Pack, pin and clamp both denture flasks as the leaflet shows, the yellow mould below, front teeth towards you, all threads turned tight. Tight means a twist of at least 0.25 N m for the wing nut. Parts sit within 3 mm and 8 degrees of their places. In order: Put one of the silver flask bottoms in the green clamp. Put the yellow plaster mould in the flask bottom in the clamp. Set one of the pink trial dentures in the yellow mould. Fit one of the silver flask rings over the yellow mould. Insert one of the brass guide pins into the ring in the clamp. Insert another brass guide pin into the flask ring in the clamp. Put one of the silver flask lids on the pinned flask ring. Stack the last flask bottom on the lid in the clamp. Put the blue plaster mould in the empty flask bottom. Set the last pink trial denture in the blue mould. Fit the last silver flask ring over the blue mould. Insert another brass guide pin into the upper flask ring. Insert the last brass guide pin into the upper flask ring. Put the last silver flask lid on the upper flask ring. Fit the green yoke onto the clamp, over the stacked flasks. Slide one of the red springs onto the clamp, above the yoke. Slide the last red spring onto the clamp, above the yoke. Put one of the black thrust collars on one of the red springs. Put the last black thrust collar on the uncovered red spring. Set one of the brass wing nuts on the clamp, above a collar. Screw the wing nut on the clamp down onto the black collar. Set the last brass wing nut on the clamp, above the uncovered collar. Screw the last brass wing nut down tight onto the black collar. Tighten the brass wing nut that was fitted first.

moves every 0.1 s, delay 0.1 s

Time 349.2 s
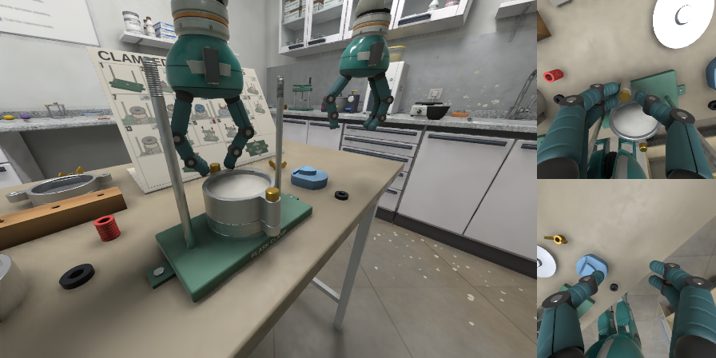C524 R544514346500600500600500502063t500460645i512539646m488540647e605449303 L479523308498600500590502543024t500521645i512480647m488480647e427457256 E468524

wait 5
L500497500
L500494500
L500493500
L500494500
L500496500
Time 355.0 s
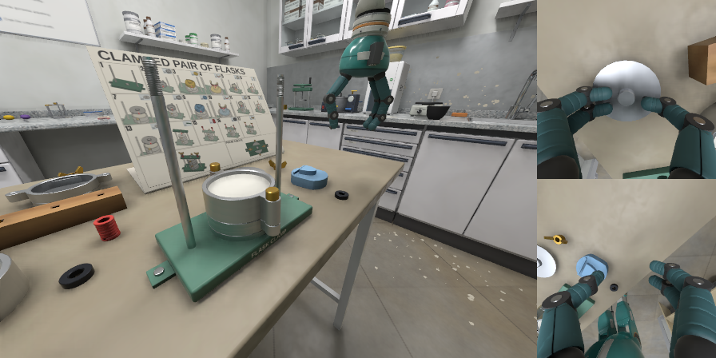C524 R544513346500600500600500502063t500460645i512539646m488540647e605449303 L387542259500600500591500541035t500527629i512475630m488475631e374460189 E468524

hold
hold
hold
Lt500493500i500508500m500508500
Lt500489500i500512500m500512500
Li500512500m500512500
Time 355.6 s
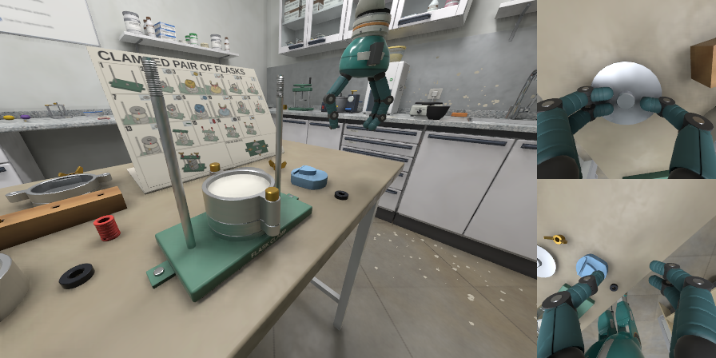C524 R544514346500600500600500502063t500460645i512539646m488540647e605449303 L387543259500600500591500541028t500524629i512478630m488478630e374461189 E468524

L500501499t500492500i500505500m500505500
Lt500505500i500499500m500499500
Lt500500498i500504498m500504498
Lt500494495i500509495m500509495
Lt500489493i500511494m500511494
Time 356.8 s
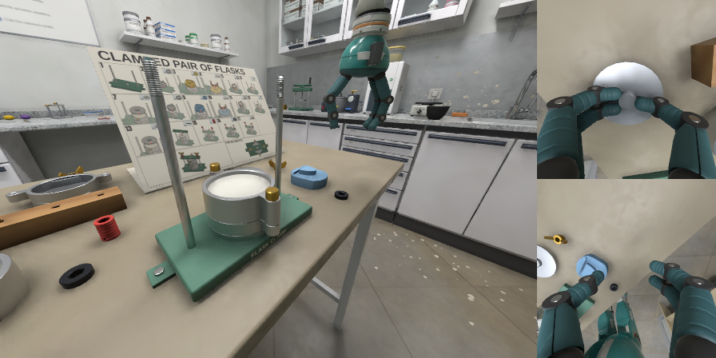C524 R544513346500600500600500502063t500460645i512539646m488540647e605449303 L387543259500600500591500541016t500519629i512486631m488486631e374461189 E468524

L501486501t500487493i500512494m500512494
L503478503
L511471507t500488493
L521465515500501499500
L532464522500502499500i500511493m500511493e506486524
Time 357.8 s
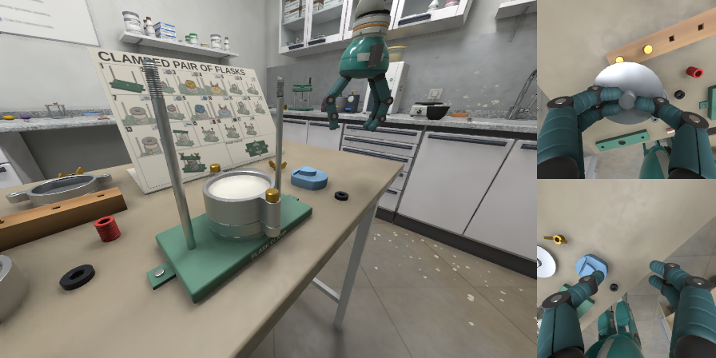C524 R544514346500600500600500502063t500460645i512539646m488540647e605449303 L414515275500600500593500537015t500519629i512486631m488486631e379452206 E468524

L548474527500502500500e523486540
L548475527e527487540
L548476527500502499500e530488538
L548476527501503499500
L549479527500504500500
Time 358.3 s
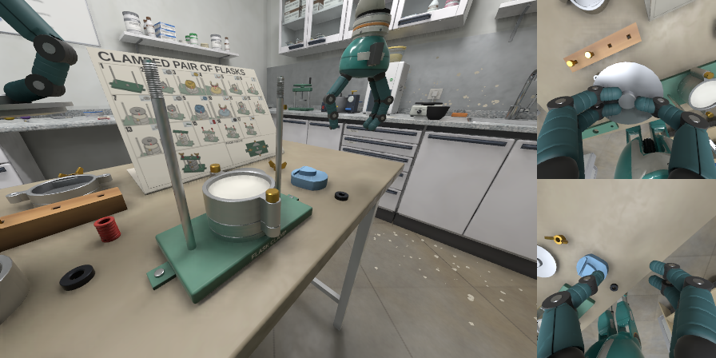C524 R544514346500600500600500502063t500460645i512539646m488540647e605449303 L440502290500600500594500534015t500519629i512486631m488486631e393445228 E468524

L550482527500505500500
L551484525500507500500
L552488521501509500500
L551498513501511500500
R500500500 L547512503501511500500t500490495
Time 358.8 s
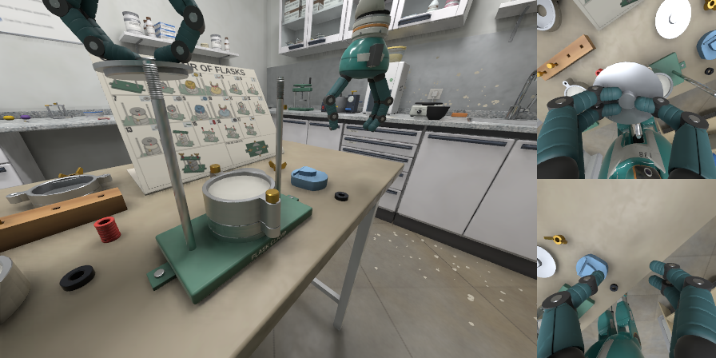C524 R544514346500600500600500502063t500460645i512539646m488540647e605449303 L468494303500600500598500521015t500519629i512486631m488486631e415442247 E468524

L542525494500507499500
L536537486500499499500
L528543485501492500500
L519543489501490500500e506516507
L510536494500492500500e504513505
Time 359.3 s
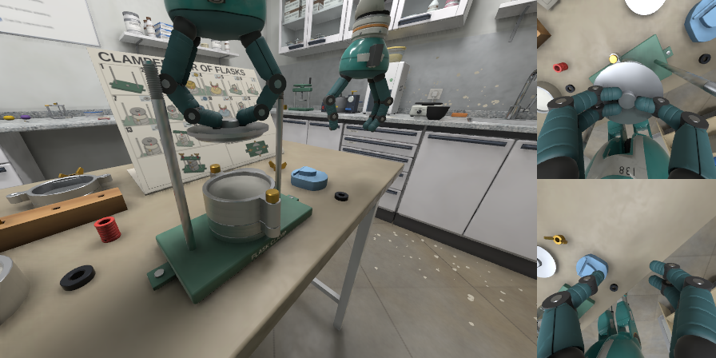C524 R544514346500600500600500502063t500460645i512539646m488540647e605449303 L488511298500600500598500520015t500519629i512486631m488487631e427448254 E468524

L504526497500495499500
L501514499
L500506499500500500500
hold
hold
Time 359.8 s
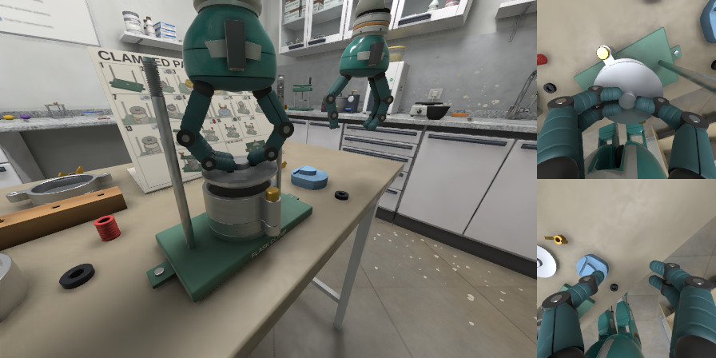C524 R544514346500600500600500502063t500460645i512539646m488540647e605449303 L490521297500600500597500526015t500519629i512486631m488487631e428453256 E468524

hold
hold
L499500501499500500500
L498502501498500501500
L498504500
L499504500
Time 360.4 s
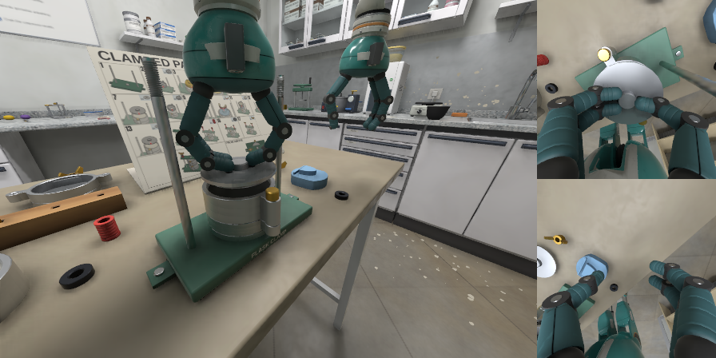C524 R544514346500600500600500502063t500460645i512539646m488540647e605449303 L489522297499600498597501526015t500519629i512486631m488487631e428453256 E468524

L500505500
L501506500
L501507500
L500505500
L500503500
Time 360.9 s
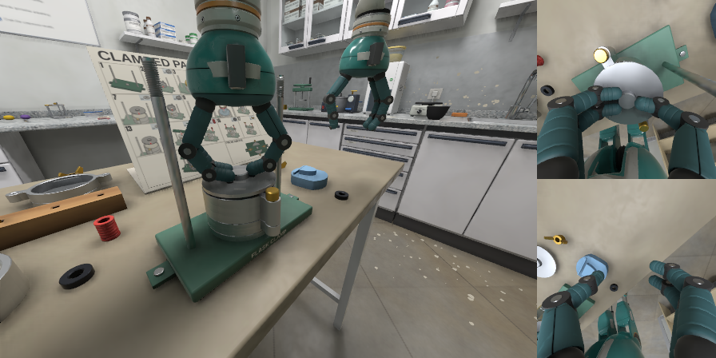C524 R544514346500600500600500502063t500460645i512539646m488540647e605449303 L489525297499600498597501526015t500519629i512486631m488486631e428455256 E468524

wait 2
Lt500495498i500505497m500505497
Lt500500501i500501500m500501500
Lt500502500i500498500m500498500
Lt500503500i500497500m500497500
Lt500504500i500496500m500496500
Lt500508500i500490500m500490500
Lt500512501i500485499m500488499
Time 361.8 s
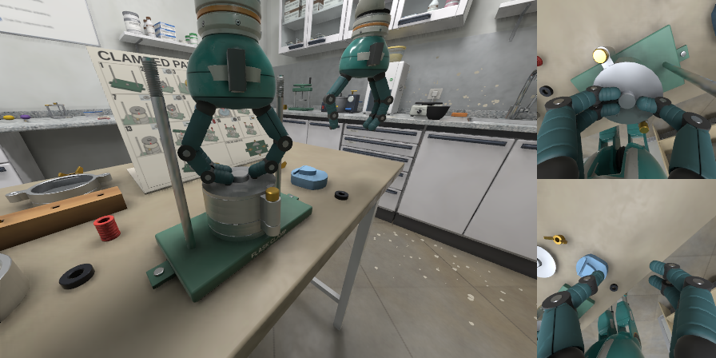C524 R544514346500600500600500502063t500460645i512539646m488540647e605449303 L489526297499600498597501526021t500522630i512484631m488484631e428455256 E468524

Lt500511502i500486499
Lt500509501i500492499m500495499
L500501500t500506502i500499500
Lt500504501i500503500
Lt500501500
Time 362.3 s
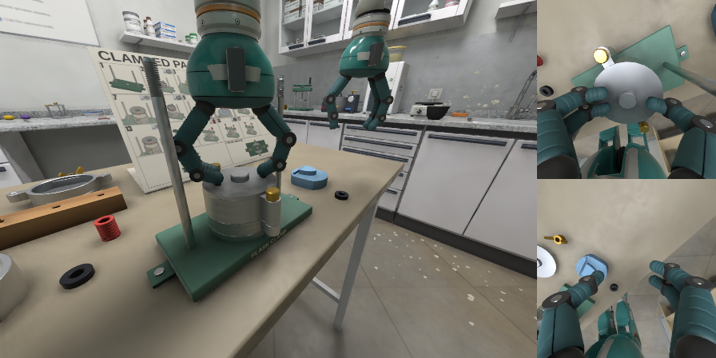C524 R544514346500600500600500502063t500460645i512539646m488540647e605449303 L489525297499600498597501526045t500534630i512470630m488473630e428455256 E468524

hold
Lt500499500
Lt500498500
Lt500497500
hold
Lt500497500
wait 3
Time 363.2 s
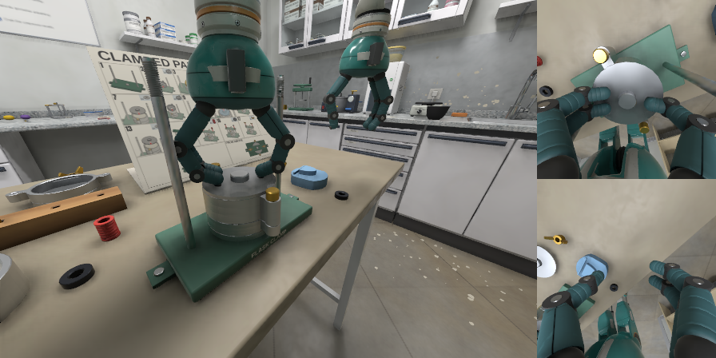C524 R544514346500600500600500502063t500460645i512539646m488540647e605449303 L489526297499600498597501526040t500530629i512473630m488473630e428455256 E468524

hold
L500495500t500505506i500491506m500491506
L500489500t500514516i500486515m500486515
L499481500t500524515i500479514m500479514
L496476500500501500500t500526510i500473510m500473510
L486476502500503500500t500521503
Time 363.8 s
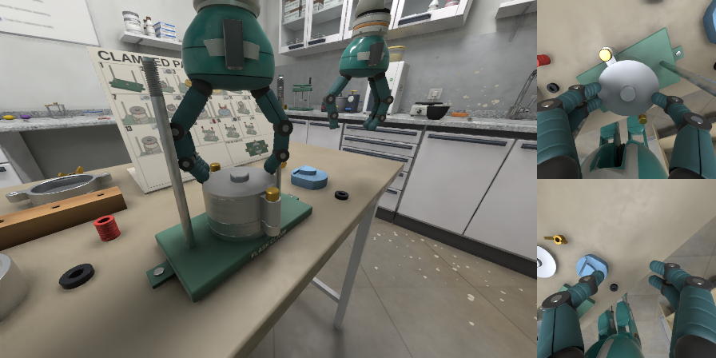C524 R544514346500600500600500502063t500460645i512539646m488540647e605449303 L489520297499600499597501526076t500548645i512455645m488455644e428453256 E468524

L473480504500505500500t500512500i500486501m500486501
L458488507500505500500
L448494509500504500500
L443499511500503500500
L442502512500502500500
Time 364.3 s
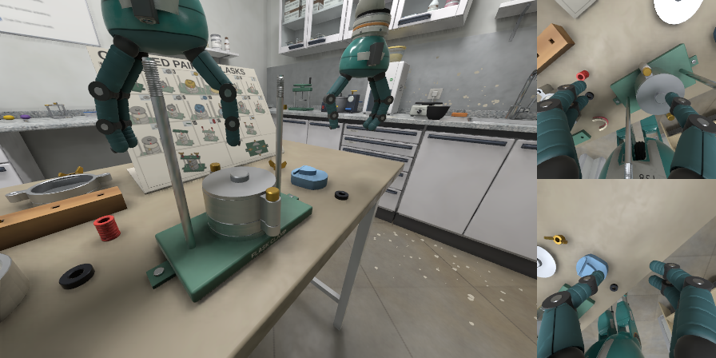C524 R544514346500600500600500502063t500460645i512539646m488540647e605449303 L468512301499600499598501518110t500564646i512437647m488437647e417449250 E468524

L442505513
L443506513500500500500
L443506513
L443506514
L444507515500501500500
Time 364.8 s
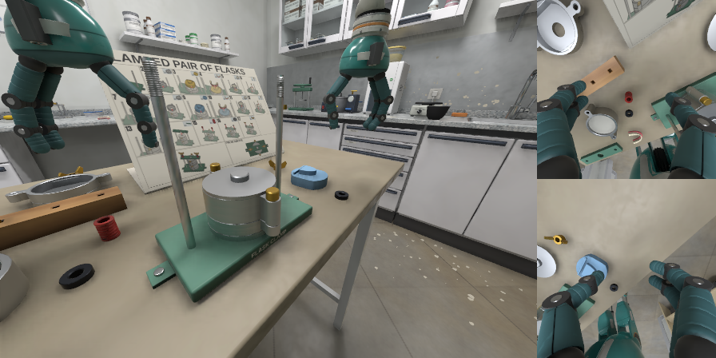C524 R544514346500600500600500502063t500460645i512539646m488540647e605449303 L437515308500600499599500517110t500564646i512437647m488437647e404453242 E468524

L444508516501503500500
L445511518501508500500
L449514519500514500500
L460518519500518501500
L471521518501520501500
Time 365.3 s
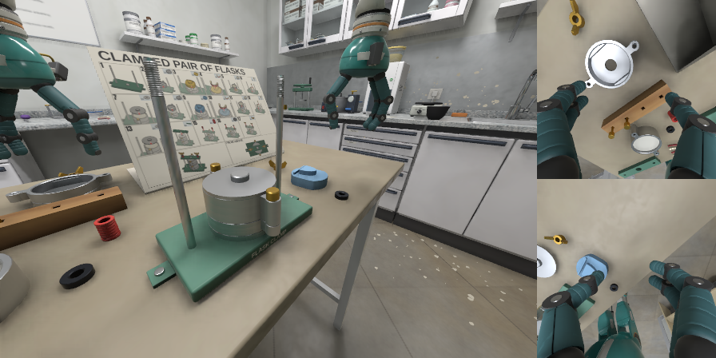C524 R544514346500600500600500502063t500460645i512539646m488540647e605449303 L407521318501600499600499501110t500564646i512437647m488437647e403460243 E468524

L483520512501515501500
L493517506500508501500
L499509503
hold
hold
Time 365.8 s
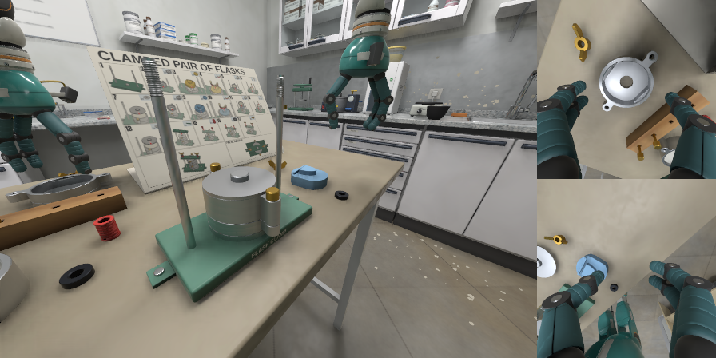C524 R544514346500600500600500502063t500460645i512539646m488540647e605449303 L400529322500600499599500483110t500564646i512437647m488437647e410466249 E468524

L500500500
hold
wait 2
L499508500501501500500
L499517500
L499522500
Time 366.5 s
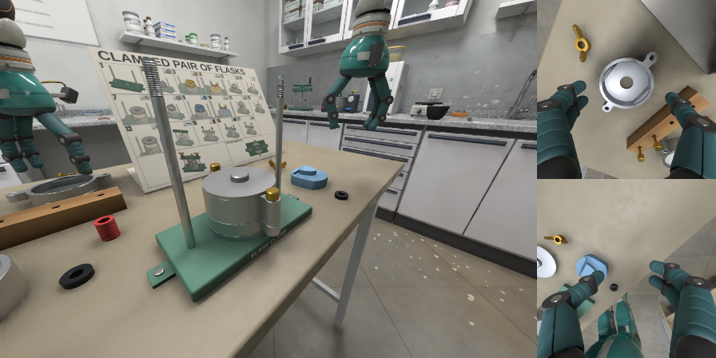C524 R544514346500600500600500502063t500460645i512539646m488540647e605449303 L400530322500600500598500482110t500564646i512437647m488437647e410467248 E468524

L499521500
L500515500
L500509500
L500504500
hold
